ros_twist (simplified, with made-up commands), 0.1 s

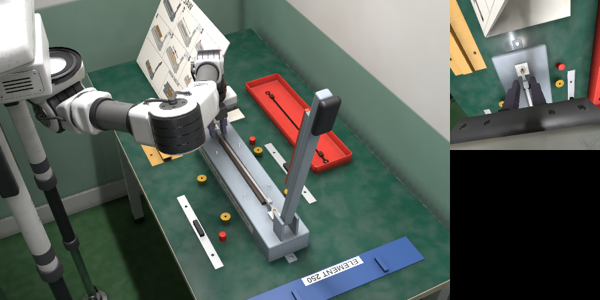R 606 52 81, 5 1 -100, 98 17 6, 22. Base. Camera 359 -1028 1055, 17 71 -69, 96 -27 -3

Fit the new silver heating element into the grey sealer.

twist: {linear: {x: 0.000, y: 0.000, z: 0.000}, angular: {x: 0.00, y: 0.00, z: 0.00}}
gripper: {position: 0.022}
cmd_vel: {linear: {x: 0.000, y: 0.000}, angular: {z: 0.00}}
